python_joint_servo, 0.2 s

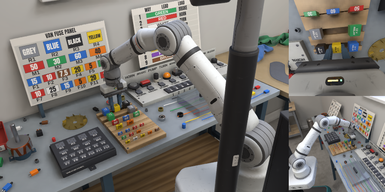R joints -35 43 79 0 58 15, 577 365 41, -1 0 -100, -34 94 0, 27. Torso joints 447. Camera -521 417 725, 85 -14 -50, -20 -98 -5
arm.servo_j([-0.612, 0.758, 1.382, 0.007, 1.009, 0.265])
arm.gripper.move(0.027)
torso.move(0.447)

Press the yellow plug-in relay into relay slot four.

arm.servo_j([-0.614, 0.734, 1.366, 0.007, 1.049, 0.328])
arm.gripper.move(0.000)
